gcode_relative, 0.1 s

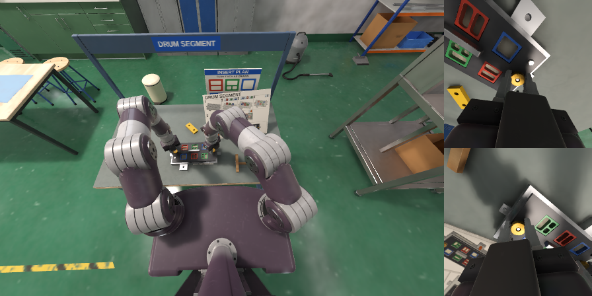R 451 47 56, -1 0 -100, -73 69 0, 28. L 448 283 61, 0 0 -100, -48 88 0, 28. Base. Camera 10 0 882, 48 -1 -88, -2 -100 0

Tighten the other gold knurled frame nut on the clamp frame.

T1 G91 G1 X0.0 Y0.0 Z0.0 A0.0 B0.0 C0.0 S0.0
T2 G91 G1 X0.0 Y0.0 Z0.0 A0.0 B0.0 C0.0 S0.3
